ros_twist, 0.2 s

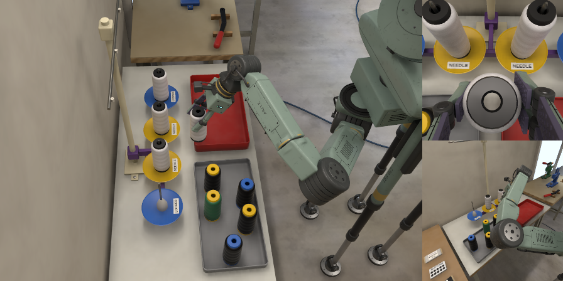R 705 -71 214, 52 -5 -85, -10 -100 -1, 50. Camera 831 742 1249, -12 -57 -81, -98 18 2

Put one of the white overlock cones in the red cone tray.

twist: {linear: {x: -0.099, y: -0.181, z: -0.128}, angular: {x: 0.00, y: 0.00, z: 0.00}}
gripper: {position: 0.041}
